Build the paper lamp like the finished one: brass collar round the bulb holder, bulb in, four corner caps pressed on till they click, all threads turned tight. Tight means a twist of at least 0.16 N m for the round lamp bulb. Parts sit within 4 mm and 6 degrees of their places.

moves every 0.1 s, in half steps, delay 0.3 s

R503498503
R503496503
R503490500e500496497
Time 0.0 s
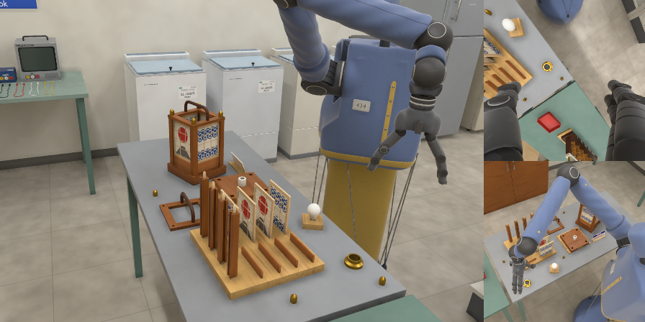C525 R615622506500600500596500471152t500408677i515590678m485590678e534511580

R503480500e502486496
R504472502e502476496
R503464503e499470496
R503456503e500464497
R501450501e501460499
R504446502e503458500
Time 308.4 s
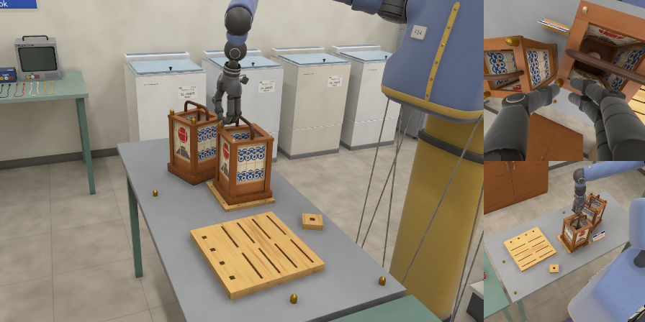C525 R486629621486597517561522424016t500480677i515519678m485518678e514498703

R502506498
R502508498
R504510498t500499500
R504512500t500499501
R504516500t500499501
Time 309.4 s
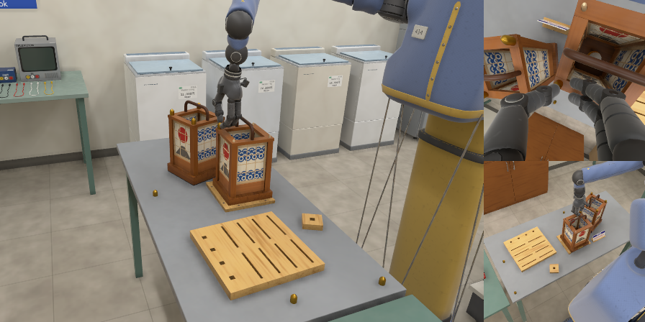C525 R485631621485597518560524424016t500480675i515519678m485518678e513500700

R506500502
R506482502t500493502i500505500m500505500
R504462502t500492502
R500444498498504498500t500494501e508472506
R482450484498522498500t500499499e502454474
R459472465496542496500t500502499e493468446
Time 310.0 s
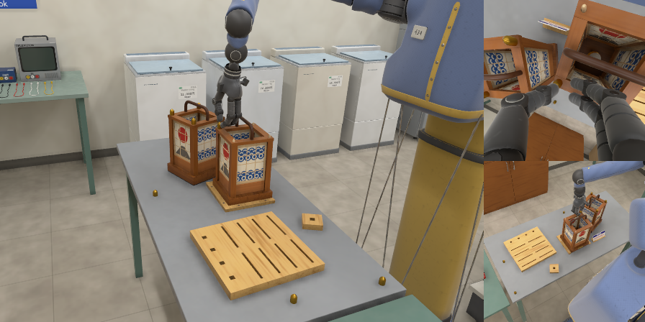C525 R485629621485597518561523424022t500477677i515521678m485521678e513499701

R433508447494560496500t500502499e481508432
R415538439492572496500e473546426
R405556442490580498500e471566423
R403558450490582500500
R403556464490582504500
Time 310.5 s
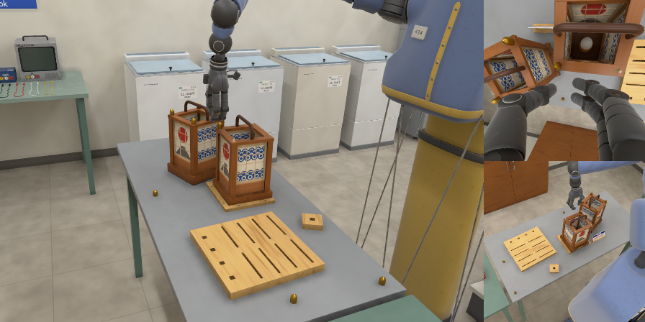C525 R475624613494598517532518407026t500475677i515524678m485523678e513493693

R400554480490584506500
R398554496490584508500e489576464
R398556508490582508500e493576468
R398560516492578510500e493578466
R404568520492572510500e495586464
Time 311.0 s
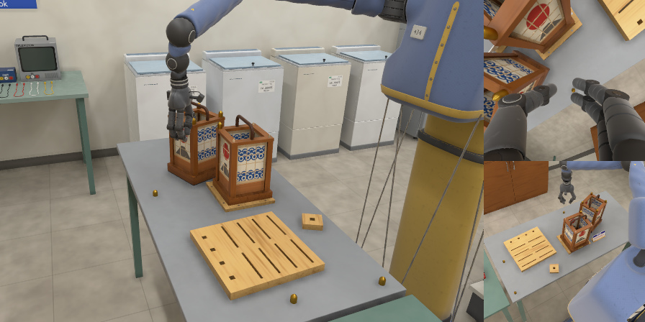C525 R448640603505599509459511410026t500475677i515524678m485523678e507510676

R418578519494560510500e501582456
R440600517498546510500e505600450
R468608509498528508500
R488612506500514506500
R498598504500504504500
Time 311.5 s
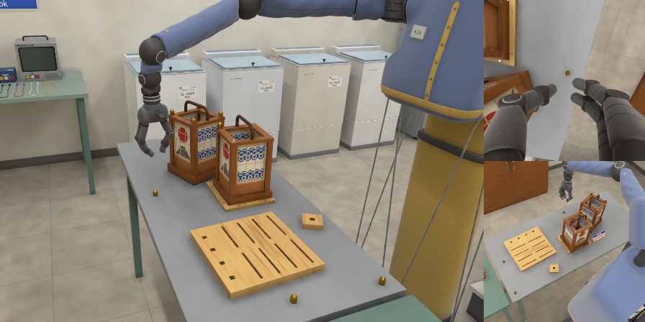C525 R424659607503600501413503452026t500475677i515524678m485523678e506529666

R502582502
R504558502
R506540500
R506518500
R506504500
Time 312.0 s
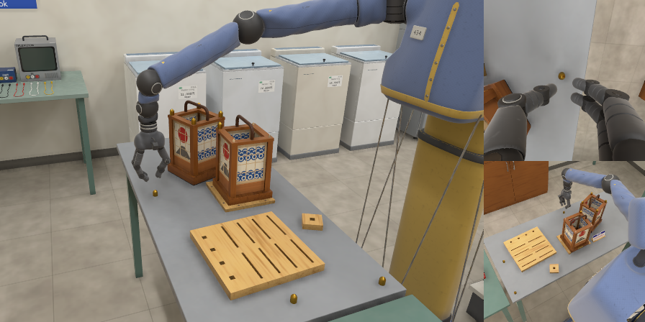C525 R420685608501600500408501460026t500475677i515524678m485523678e508550656

hold
hold
hold
R518510498
R528524496
R524534498
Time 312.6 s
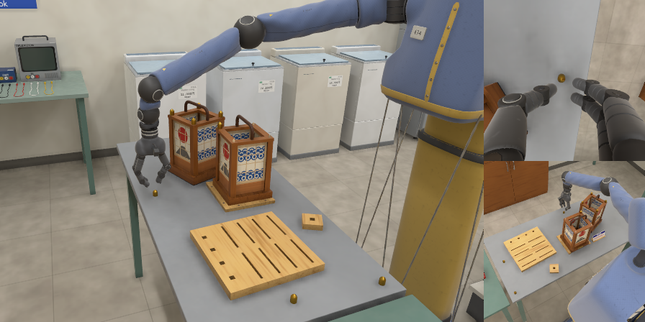C525 R420689608500600500408500460026t500475677i515524678m485523678e509554654

R512536500
R506536500
R504528498
R504514500
hold
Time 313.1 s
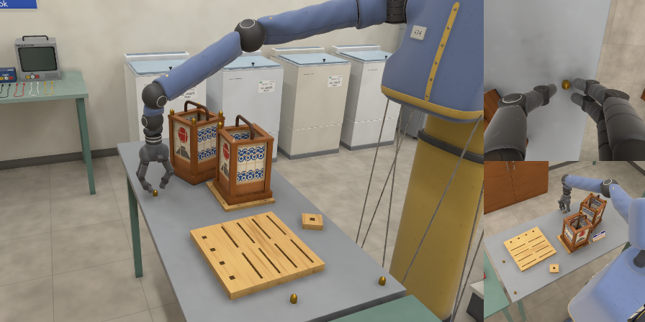C525 R423696608500600500408500460026t500475677i515524678m485523678e510558655

hold
Rt500505500i500496500m500496500
Rt500506500i500489500m500490500
Rt500506500i500493500m500495500
Rt500506500i500494500m500495500
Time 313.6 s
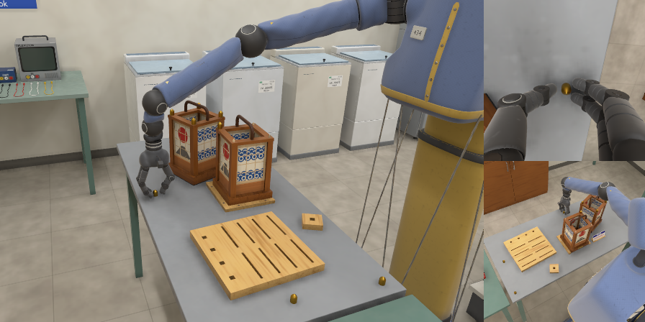C525 R423700608500600500408500460026t500475677i515524678m485523678e511562652

Rt500502499i500499499m500499499
Rt500504498i500496499m500495499
Rt500507497i500494498m500493498
Rt500509497i500492498m500492498
R506496500m500494498
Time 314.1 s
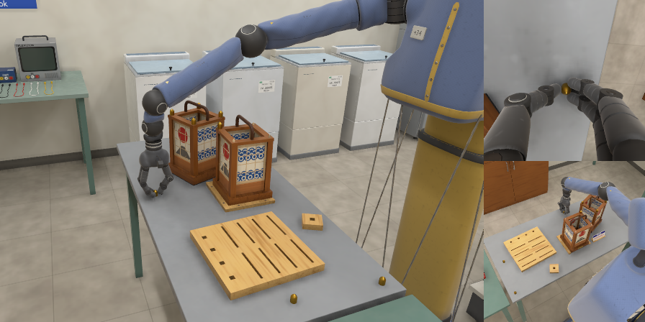C525 R423700607500600500408500460010t500483677i515515678m485516678e511562652

Rt500508497i500493497
hold
Ri500493497m500494498
hold
hold
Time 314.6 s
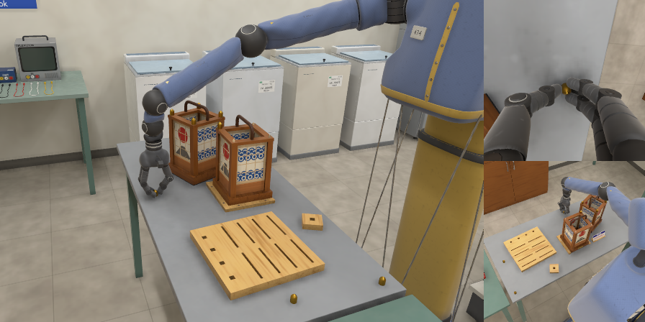C525 R423700607500600500408500460005t500485676i515513678m485513677e511562652

hold
R506496502
hold
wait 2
R506470500e498486494
R506442502e490464512
